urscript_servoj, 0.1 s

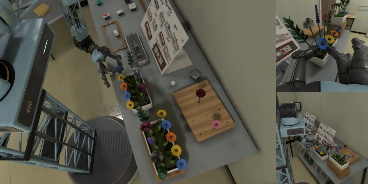R joints -80 96 8 89 118 -83 102, 289 329 140, 76 -62 -19, -64 -77 -7, 0, tips 0 -13 175, 30 100 174, 0 10 178, -30 100 174. Torso joints 884. Camera 568 -251 1094, -16 42 -90, 99 4 -16
servoj([-1.4005, 1.6715, 0.1344, 1.5583, 2.0514, -1.4573, 1.7821])
rq_move(255)
set_thumb([0.000, -0.013, 0.175])
set_index([0.030, 0.100, 0.174])
set_middle([0.000, 0.010, 0.178])
set_ring([-0.030, 0.100, 0.174])
set_torso([0.884])

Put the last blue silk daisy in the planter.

servoj([-1.4292, 1.6773, 0.0998, 1.5461, 2.0841, -1.4239, 1.7614])
set_thumb([0.000, -0.010, 0.174])
set_middle([0.000, 0.005, 0.175])
